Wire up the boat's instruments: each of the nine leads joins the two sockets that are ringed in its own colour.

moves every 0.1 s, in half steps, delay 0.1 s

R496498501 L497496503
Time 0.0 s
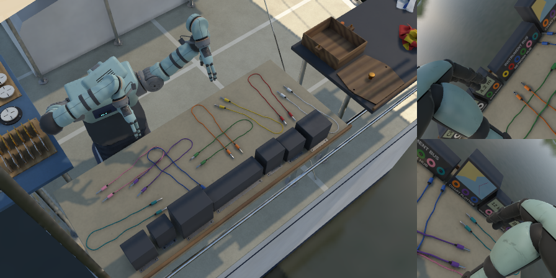C557 R410837482500600500546500411080t513490603i518589604m503590605e333813473 L487817539500600500454500589081t513510603i518411604m503410605e476833601

R497490503e496488507 L495490504
R495472506498500499500e486460521 L492474507498500499500e488470516
R492454509e478438532 L491456511e480446531
R490444509e480430536 L491444513e473428534
R493444504e485434532 L494444506e468422531
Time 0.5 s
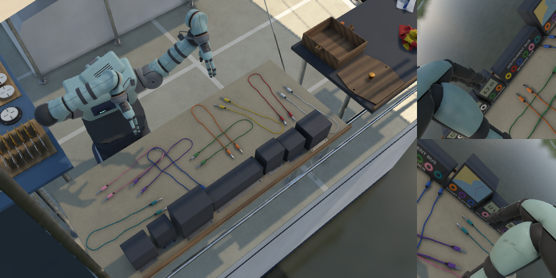C557 R409830484500600499546499411080t513490603i518589604m503590605e330804477 L487810540500600499454501589081t513510603i518411604m503410605e473826605

R498452499e491444524 L498452499e470426526
R501460496e493450519 L501458496e475432522
R501462496e495452518 L501460496e475434520
R499462498e495452518 L499462498e474434518
R498464499e496454516 L498464499e476436518
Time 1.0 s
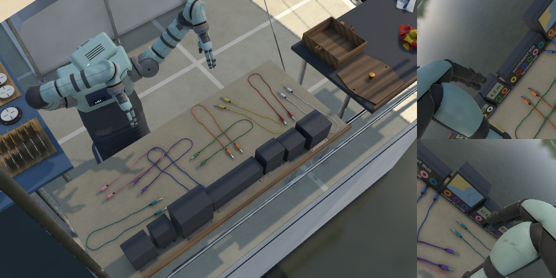C557 R410818483500600499546499411080t513490603i518589604m503590605e327787485 L487798540500600499454501589081t513510603i518411604m503410605e465806613

R499476496502500499500e497460509 L497474497500500500500e484442515
R500492494e499476504 L498490494e488462510
L501500496
L501500498500500500500
hold
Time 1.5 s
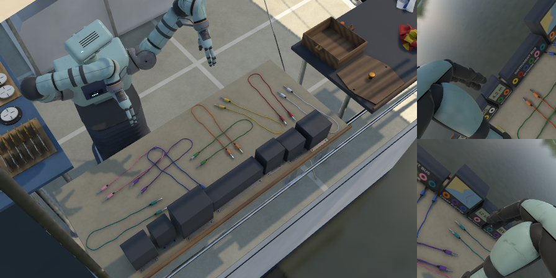C557 R410815482500600500546500411080t513490603i518589604m503590605e326779488 L487795539500600500454500589081t513510603i518411604m503410605e460794616

hold
hold
hold
L501494504497496497500
L511492501493494492500
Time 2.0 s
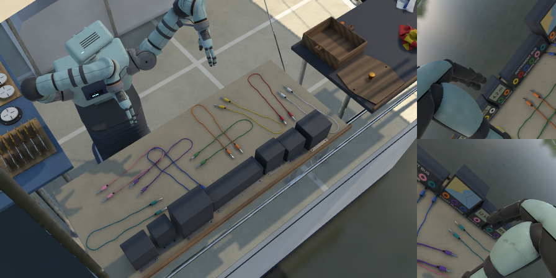C557 R410814483500600500546500411080t513490603i518589604m503590605e325779488 L488794539500600500453501588081t513510603i518411604m503410605e460794616

L519488500492492488500
L523484501488488483500e500506508
L528478502483486478500e502508512
L532472501479484473500e506514513
L537466499476484470500e509516514
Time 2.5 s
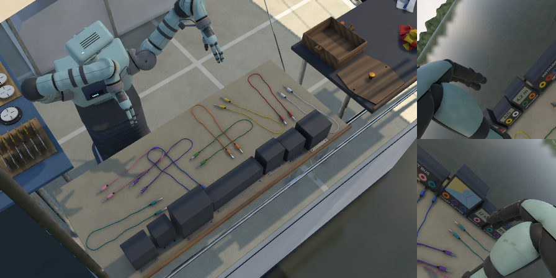C557 R410814482500600500546500411080t513490603i518589604m503590605e325779488 L495791538516598489446519582081t513510603i518411604m503410605e461796619

L539456498472486465500e510520514
L537446497470488457500e512522513
L531440493470492451500e514524510
L522432489470496444500e516524505
L509424487472500437500e518526503
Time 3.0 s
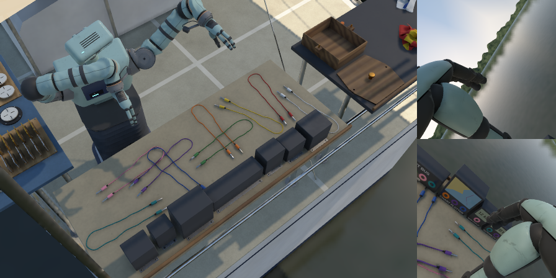C557 R410814482500600500546500411080t513490603i518589604m503590605e325779488 L507777536554578468453559566081t513510603i518411604m503410605e464801623

L491416484474506430500e519526500
L480418481484508421500e516522499
L483438480509502405500e509514501
L490464476535492389500
L489486470553486379500
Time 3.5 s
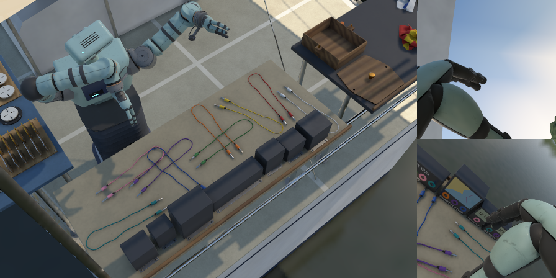C557 R410814482500600500546500411080t513490603i518589604m503590605e325779488 L507756530590518460513577562081t513510603i518411604m503410605e467807624

L478506463561484377500
L466530456566486375500
L458556452571492376500
L456582453574496381500
L458606459574500385500
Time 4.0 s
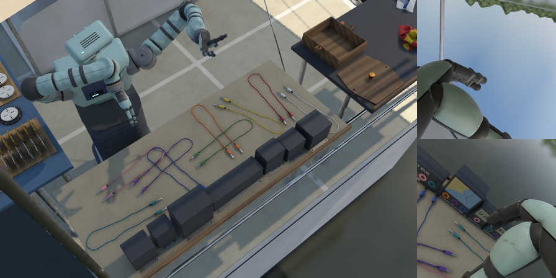C557 R410814482500600500546500411080t513490603i518589604m503590605e325779488 L499763518566441454546483587081t513510603i518411604m503410605e465807626

L463626467575506389500
L469642480575512397500
L478650496576516406500
L487652512572520415500e494500506
L494648527569522424500e498506507
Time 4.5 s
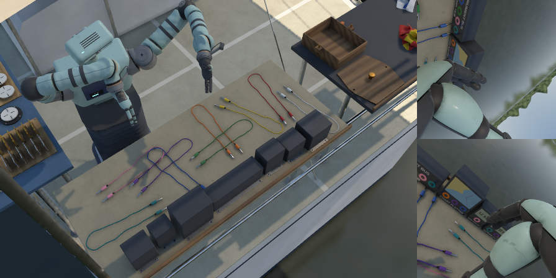C557 R410814482500600500546500411080t513490603i518589604m503590605e325779488 L489802511499457410493410543081t513510603i518411604m503410605e463808630

L502638539567524433500e499504504
L506622548562524443500e499502504
L508608552557522453500e499502502
L508588552549520462500e501502502
L506572548543518470500e501504502
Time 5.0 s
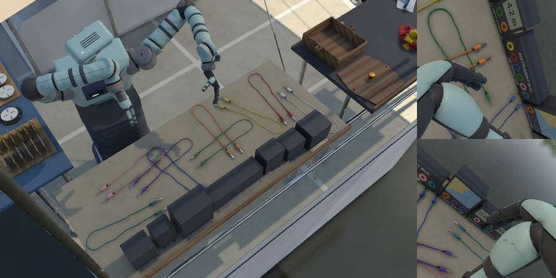C557 R410814482500600500546500411080t513490603i518589604m503590605e325779488 L490840523471521407446416497081t513510603i518411604m503410605e462809632

L507556542535514477500e502502499
L506540534526510482500e502502499
L503522522517508488500e502502499
R496498501 L498510513511504495500
L497502505
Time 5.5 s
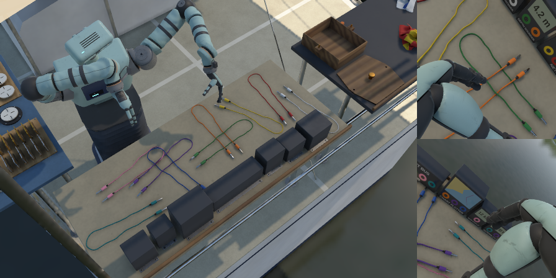C557 R410814482500600500546500411080t513490603i518589604m503590605e325779488 L492854533467549419432429484081t513510603i518411604m503410605e461810633

hold
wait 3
L496494501
L494492502
hold
L496494501
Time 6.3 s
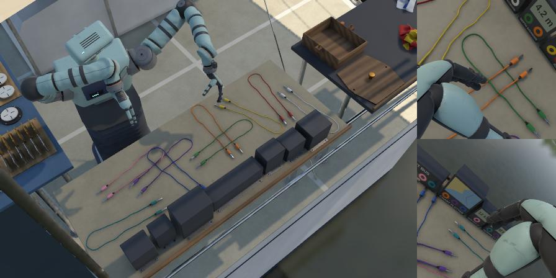C557 R410814482500600500546500411080t513490603i518589604m503590605e325779488 L492854533468550420431429483081t513510603i518411604m503410605e461809633

hold
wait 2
R493496496502502499500
R483494480503506495500
R469492459505514490500
R450490438508522485500
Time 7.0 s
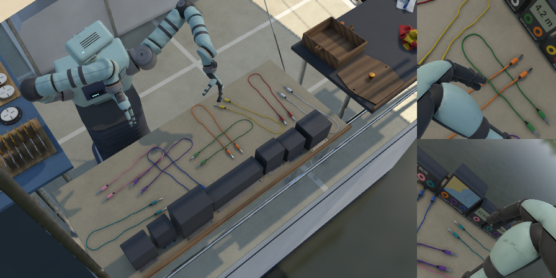C557 R409814480502600501544500410080t513490603i518589604m503590605e324779487 L492854533468550420431429484081t513510603i518411604m503410605e461809633

R431492419511528480500e427512472
R412496404513536475500e408518472
R392504395516542472500e394530470
R375516394520546471500e382542476
R360528397522550468500e373552489
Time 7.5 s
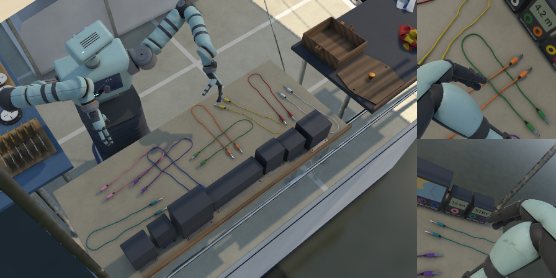C557 R390813457524597509517505402080t513490603i518589604m503590605e301784479 L492854533467550420431429484081t513510603i518411604m503410605e461809633

R348544407524554468500e369562503
R340556421525558467500e369570517
R337564439527558465500e371576535
R341572459527556465500
R351578479525554467500
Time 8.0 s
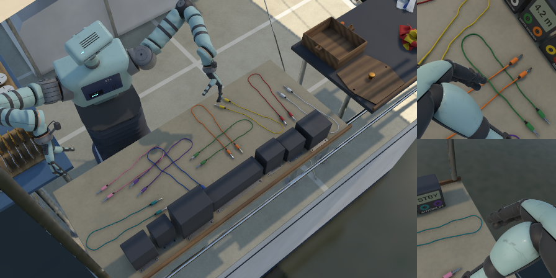C557 R349826433559580509472530409080t513490603i518589604m503590605e264802482 L491854533468550420431429484081t513510603i518411604m503410605e461809633

R366576493524552470500
R383572507522548470500
R403564517519542473500
R421554522516536478500e461554562
R439542521514528483500
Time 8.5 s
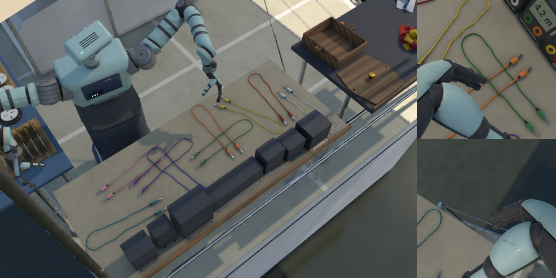C557 R315847431581558490449561438080t513490603i518589604m503590605e240823502 L491853533468550420431429484081t513510603i518411604m503410605e461809633

R459530517510520486500
R476518511506512492500
R490506507503504497500
hold
R501496502501500502500
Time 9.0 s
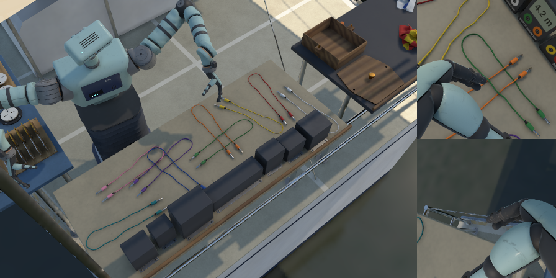C557 R305854434585549481448571453080t513490603i518589604m503590605e235830512 L491853533468550420431429483081t513510603i518411604m503410605e461809633

hold
hold
Rm500498500
Ri498500500m500483498
Ri496500500m500460486
Ri496500500m501452466
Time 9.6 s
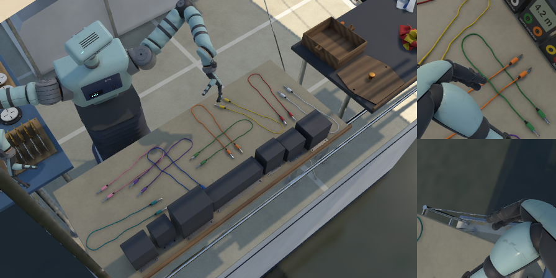C557 R305854434584550481447571453080t513490603i517589604m503585605e235830512 L491853533468550420431429483081t513510603i518411604m503410605e461809633

Ri497500500m502466461
Rm502486471
hold
hold
Rm500500499
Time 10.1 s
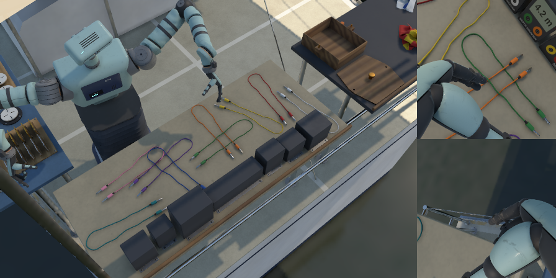C557 R305854434584550481447571453060t513490603i513589604m505537563e235830512 L491853533468550420431429483081t513510603i518411604m503410605e461809633

B505501507
B515504523
B525506539
B530508547
B529508544
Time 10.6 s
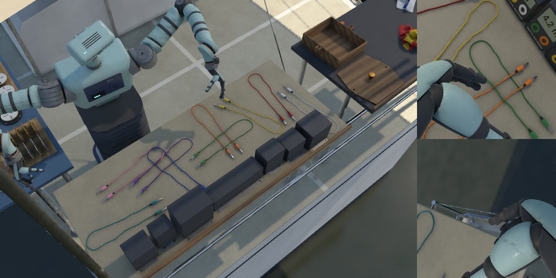C557 R318854428586550486451571449061t513489603i513589604m505537562e244830500 L497853539473550418432429479081t513510603i518411604m503410605e462809636

B521505531
B508502513
hold
hold
hold
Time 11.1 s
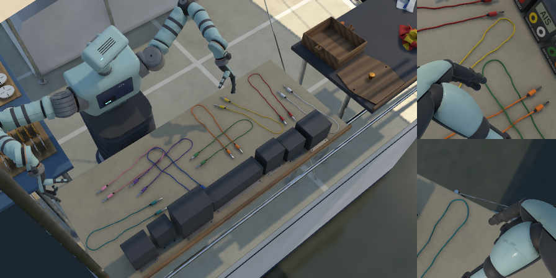C557 R340854419586550494455570445061t513489603i513589604m505537562e258831485 L508854546481550416435429473081t513510603i518411604m503410605e461809640

hold
hold
hold
hold
hold
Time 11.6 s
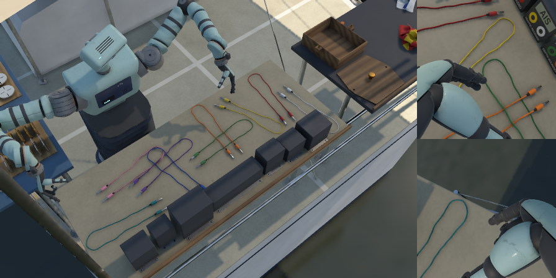C557 R340854418586550494455571445061t513489603i513589604m505537562e258830484 L508854545481550416435429473081t513510603i518411604m503410605e462809640

hold
R525496499493486504500t500503501i500497501
R552492499486474510500t500508501i500492501
R565492499483470512500t500511501i500489501
R567494500480470510500t500512500i500487500
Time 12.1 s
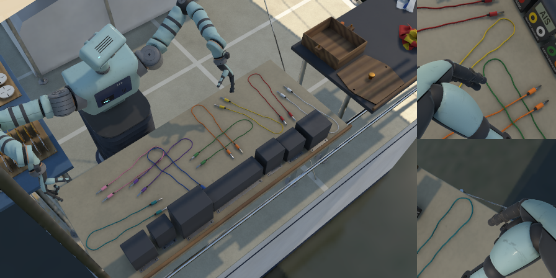C557 R345854419585553500458566437056t513492604i513585605m505537562e261827480 L508853545481550416435429473081t513510603i518411604m503410605e462809640

R570498502480470508500t500511500i500488500
R571502501481470508500t500512500i500487500
R573506499481470506500t500514500i500488500
R577512497480470504500t500506500i500495500
R579516499480470502500t501518497i501484497m500500498
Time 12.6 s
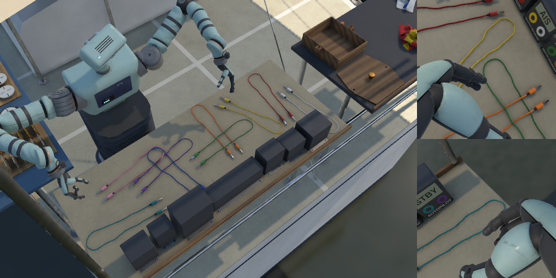C557 R365855419577562513475550417027t513511605i513565605m505537562e271818469 L508853545481550416435429473081t513510603i518411604m503410605e462809640

R580522501478470503500t499500500i500497500m499500500
R578528501477470501500t500501500m500500501e563474460
R577536499479470500500i499505501m500500501e565482459
R575542500479470498500e569494458
R574552502478470496500e569502460
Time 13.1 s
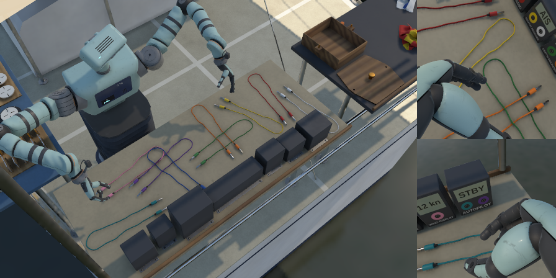C557 R387863419570568523500531405018t513518604i513560605m505537563e287812457 L508853545481550416435429473081t513510603i518411604m503410605e462809640

R570560502478470496500
R566568503480470496500
R560576505481472493500
R554582506481472491500
R546586507483474491500
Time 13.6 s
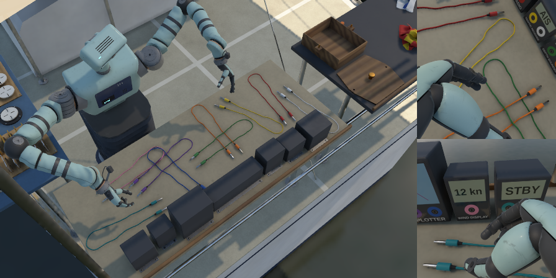C557 R407881420565571529529512405018t513518604i513561605m505537563e305818446 L508854545481550416435429473081t513510603i518411604m503410605e462809640

R536584508485476492500
R518552505490486495500
hold
hold
hold
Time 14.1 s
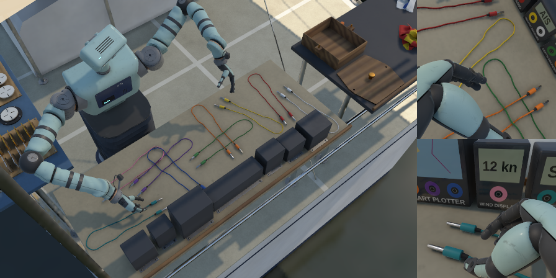C557 R415898421563571532545500411018t513518604i513561605m505537563e312835441 L508854545481550416435429473081t513510603i518411604m503410605e462809640

R498498499
hold
R507506504t500505500i500496500e508518498
R523516514499498502500e524532495
R531522518497496503500t500505500i500496500e527536494
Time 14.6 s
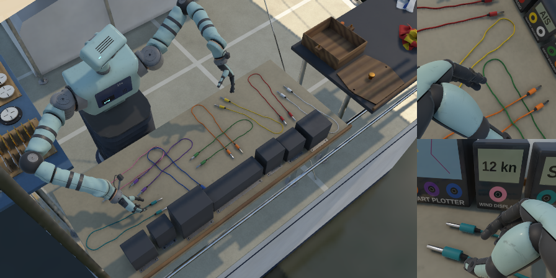C557 R416899421563571532545500411017t513518604i513560605m505537563e312836441 L508854545481550416435429473081t513510603i518411604m503410605e462809640

R527522515t500502500e522536495
R521518513t500503499i500496499m500500499e520532498
R516514512500500500500t500501500i500499500m499500500e516524499
R509510508t500501500i500498500m499500500e515518500
R504504505t500504499i501495499m500500499
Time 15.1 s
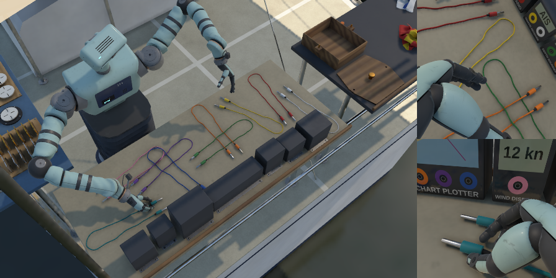C557 R423905425561572532547500412009t513524604i513555605m505537562e317844440 L508853545481550416435429473081t513510603i518411604m503410605e462809640

Rt500509498i501491498m501500497
R498500501t500509498i501491498
Rm500500497
Rt500507498i501494498m500500497
Rt500508498i501493498
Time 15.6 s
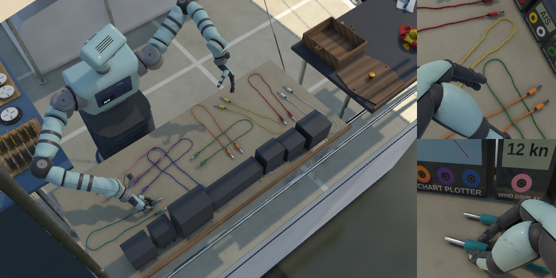C557 R423906426561572532547500412003t514528604i514550604m505537559e318845440 L508854546481550416435429473081t513510603i518411604m503410605e462809640

Rm500500497
Rt499508498
hold
Rm500500498
R498490501
R498472501
R495450497502506501500t500507498m500501499
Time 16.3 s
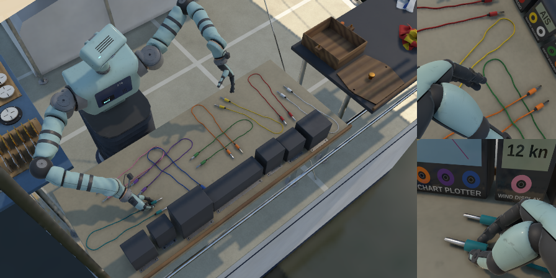C557 R423904426561572532547500412002t513528604i514550605m505537554e318845440 L508854545481550416435429473081t513510603i518411604m503410605e462809640

R490434495510518505500t500503499i500497499
R486438494514528506500t500502500m500501501
R481462493518530505500m500500502
R479480492518530505500i500497499
R478486490518530505500t501504499
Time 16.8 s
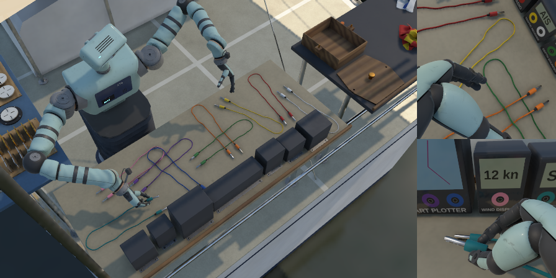C557 R420892423564571528527513405004t513527604i513550605m505538555e316835441 L508854546481550416435429473081t513510603i518411604m503410605e462809640

R474488489520532504500m500500501
R471490488520532502500
R471492488519530500500
R471492486518530499500
R470494484518530499500
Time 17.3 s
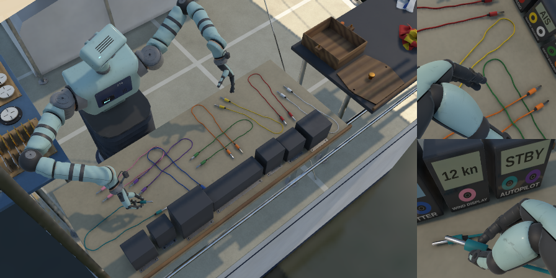C557 R413890420570568521498531405004t513528604i513551605m505537556e313832442 L508854546481550416435429473081t513510603i518411604m503410605e462809640

R470498484518530499500
R470500484518532497500
R470500484517532495500
R472502484517530495500e494496502
R475504480517530495500
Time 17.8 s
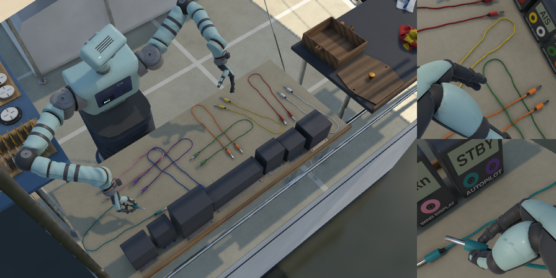C557 R406890415577563510472548416004t513528604i513551605m505537556e308831442 L508854545481550416435429473081t513510603i518411604m503410605e462809640

R476504478517532493500
R478506477516532491500
R482510476515530489500
R486512475515530489500
R492514473515530487500
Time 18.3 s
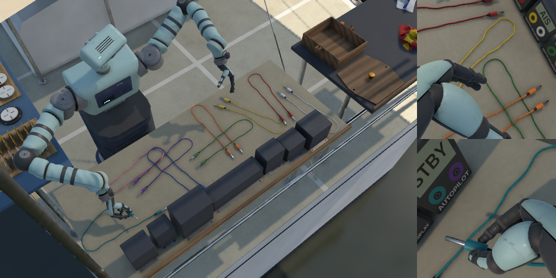C557 R401892408583556496455563436004t513528604i513551605m505537556e307832443 L508853545481550416435429473081t513510603i518411604m503410605e462809640

R498514473513530488500
R501516470513532488500t500504499i500496499
R507518469512532486500t501506499i501494499
R513516469509524489500t501507498i501493498m500500499
R519506467i501492498m500500498
